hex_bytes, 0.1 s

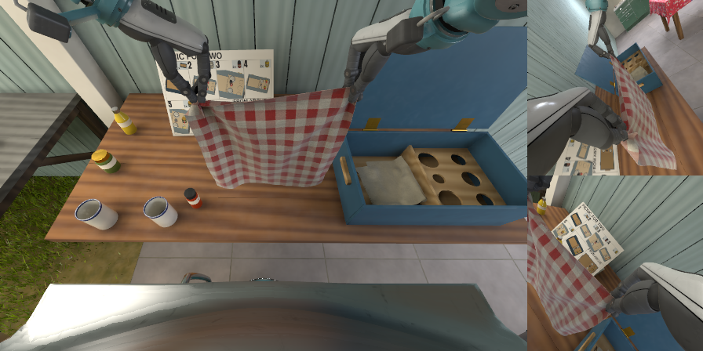R 159 224 313, 0 100 0, -25 0 97, 0, tips 15 48 124, 23 54 127, 3 46 124. L -119 224 316, 1 100 0, -94 1 -33, 0, tips 17 -40 125, 22 -52 126, 5 -39 121. Base. Head 0 57. Camera 627, 0 84 54, 100 0 0

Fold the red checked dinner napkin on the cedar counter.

800800800800800800FE6800800800800800800800800800800800800800800800FFF800800800800800800800800800800800800800800
